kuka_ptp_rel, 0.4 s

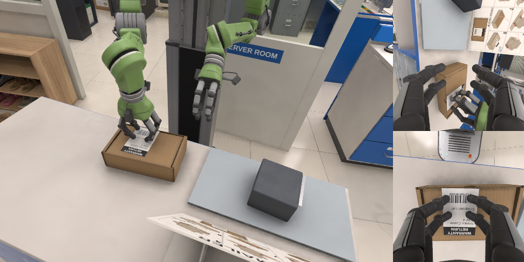R joints -29 6 43 55 127 143 57, 459 29 80, -13 -1 -99, -12 99 0, 32, tips 18 -24 146, 18 24 147, -18 22 146, -18 -22 146. L joints -14 -54 20 134 143 64 8, 374 192 144, 76 8 -64, 64 7 77, 50, tips 18 33 146, 18 -33 147, -18 -33 147, -18 33 146. Torso joints 818. Base. Camera 894 329 573, -70 -20 -68, -33 94 6

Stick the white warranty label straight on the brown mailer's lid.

R: PTP_REL {A1 0.02, A2 -0.21, A3 0.41, A4 0.00, A5 -0.28, A6 0.36, A7 -0.28}
R: GRIP(30.5)
R: SET_middle({middle_x 0.0, middle_y 0.9, middle_z 1.2})
R: SET_ring({ring_x 0.0, ring_y -1.1, ring_z 1.0})
L: PTP_REL {A1 -0.08, A2 -0.05, A3 -0.02, A4 0.05, A5 -0.08, A6 -0.01, A7 0.11}
L: GRIP(49.8)
